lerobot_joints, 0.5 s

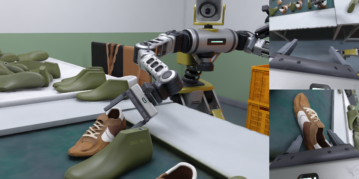R joints 78 58 -89 52 -144 91 -139, 454 -678 35, -22 -80 -57, -55 -38 74, 86. L joints 69 31 -33 127 -93 88 -11, 364 21 256, 27 -73 -62, -93 -5 -36, 110. Torso joints 273. Camera 1223 -983 324, -88 42 -22, 43 90 1
{"right_j1.pos": 77.6, "right_j2.pos": 57.9, "right_j3.pos": -89.4, "right_j4.pos": 52.1, "right_j5.pos": -143.6, "right_j6.pos": 90.9, "right_j7.pos": -139.4, "right_grip.pos": 78, "left_j1.pos": 69.1, "left_j2.pos": 31.2, "left_j3.pos": -32.6, "left_j4.pos": 127.2, "left_j5.pos": -93.4, "left_j6.pos": 88.0, "left_j7.pos": -11.2, "left_grip.pos": 100, "t1.pos": 272.9}

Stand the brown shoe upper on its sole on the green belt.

{"right_j1.pos": 90.8, "right_j2.pos": 50.6, "right_j3.pos": -96.4, "right_j4.pos": 46.3, "right_j5.pos": -140.6, "right_j6.pos": 96.6, "right_j7.pos": -145.3, "right_grip.pos": 100, "left_j1.pos": 69.1, "left_j2.pos": 31.2, "left_j3.pos": -32.7, "left_j4.pos": 127.2, "left_j5.pos": -93.5, "left_j6.pos": 88.0, "left_j7.pos": -11.2, "left_grip.pos": 100, "t1.pos": 273.2}
